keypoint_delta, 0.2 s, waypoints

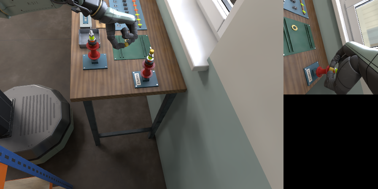R 9 518 533, 34 86 -37, 78 -5 62, 3, tips 23 39 129, 25 68 131, 8 54 78, -13 51 69. Base. Camera 1467, 11 85 52, 99 -13 0

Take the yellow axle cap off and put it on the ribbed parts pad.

R504512553522490497513491493t501507497i501494497m500500499r500501500 B500500500
